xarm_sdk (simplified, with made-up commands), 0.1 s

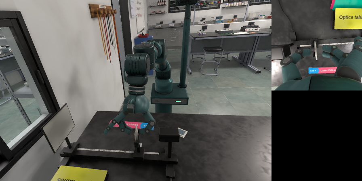R 826 -106 1056, 35 -6 -93, 1 -100 6, 30, tips 0 -26 128, 35 102 129, 12 23 131, -12 23 130, -35 103 129. Camera 1201 -7 1437, -86 -19 -47, -17 98 -9
arm.set_servo_cartesian([825.8, -106.2, 1055.7, 176.1, -20.6, 1.7])
arm.set_gripper_position(204)
arm.move_thumb(0.0, -25.6, 127.8)
arm.move_index(34.5, 102.0, 129.4)
arm.move_middle(11.5, 22.8, 130.7)
arm.move_ring(-11.5, 22.8, 130.5)
arm.move_little(-34.5, 102.8, 128.9)

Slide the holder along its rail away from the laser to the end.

arm.set_servo_cartesian([827.1, -104.6, 1053.6, 176.9, -20.6, 2.0])
arm.set_gripper_position(207)
arm.move_thumb(0.0, -25.6, 128.4)
arm.move_index(34.5, 103.0, 129.4)
arm.move_middle(11.5, 22.4, 130.7)
arm.move_ring(-11.5, 22.7, 130.3)
arm.move_little(-34.5, 102.2, 129.4)
